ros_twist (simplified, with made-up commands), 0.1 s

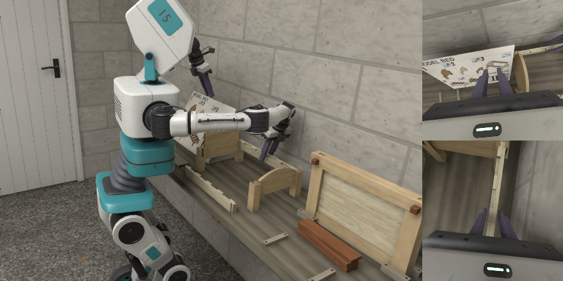R 570 -74 100, -7 33 -94, 98 18 -1, 34. L 408 232 329, 42 7 -91, 15 -99 0, 26. Base. Camera -247 -1327 731, 37 86 -36, 92 -38 4

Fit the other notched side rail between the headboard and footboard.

right_twist: {linear: {x: 0.002, y: -0.008, z: 0.028}, angular: {x: 0.00, y: 0.00, z: 0.00}}
right_gripper: {position: 0.034}
left_twist: {linear: {x: -0.005, y: -0.015, z: -0.008}, angular: {x: 0.00, y: 0.00, z: -0.09}}
left_gripper: {position: 0.026}
cmd_vel: {linear: {x: 0.000, y: 0.000}, angular: {z: 0.00}}
